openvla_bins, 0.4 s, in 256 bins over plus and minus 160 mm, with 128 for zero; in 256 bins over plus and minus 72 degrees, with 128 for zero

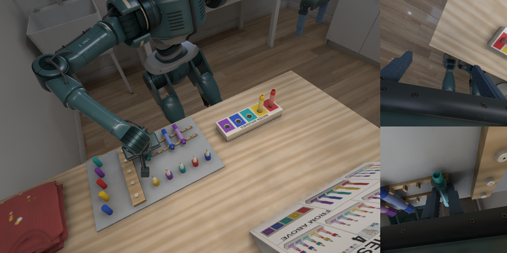R -162 87 769, -9 24 97, -89 42 -18, 16. L 425 -361 757, 14 64 75, -77 55 -32, 110. Base. Camera 640, -14 -64 -75

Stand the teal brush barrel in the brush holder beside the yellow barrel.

157 95 105 112 135 126 20 128 128 128 128 128 128 255 128 128 128
